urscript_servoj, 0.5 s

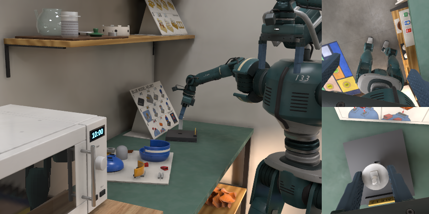R joints 83 134 -112 61 -61 57 -39, -65 -785 126, 20 -19 -96, -68 -73 0, 39. L joints 153 30 -111 97 -36 99 -119, 333 118 508, 0 0 -100, 0 -100 0, 110. Torso joints 492. Base. Camera 1262 796 619, -59 -78 -21, -80 60 2
servoj([1.4438, 2.3383, -1.9465, 1.0640, -1.0616, 0.9897, -0.6881]) # right
rq_move(165) # right
servoj([2.6754, 0.5288, -1.9332, 1.6960, -0.6274, 1.7342, -2.0735]) # left
rq_move(0) # left
set_torso([0.492])
set_base([0.000, 0.000, 0.0000])

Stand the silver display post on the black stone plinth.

servoj([1.4950, 2.3139, -1.9930, 1.0151, -1.0537, 0.9875, -0.7150]) # right
rq_move(187) # right
